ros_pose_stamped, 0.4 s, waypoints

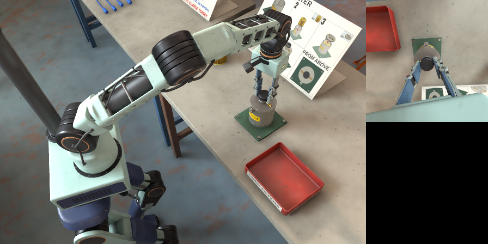R 611 71 154, -1 -1 -100, -48 87 -1, 38. Base. Camera 227 -572 995, 8 59 -80, 96 -27 -10
pose: {position: {x: 0.6108, y: 0.0713, z: 0.1545}, orientation: {x: 0.250, y: -0.968, z: 0.004, w: 0.004}}
gripper: {position: 0.0383}
base: {forward: 0.0000, left: 0.0000, turn_left: 0.000}

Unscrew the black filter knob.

pose: {position: {x: 0.6110, y: 0.0723, z: 0.1575}, orientation: {x: 0.648, y: -0.762, z: -0.001, w: 0.003}}
gripper: {position: 0.0292}
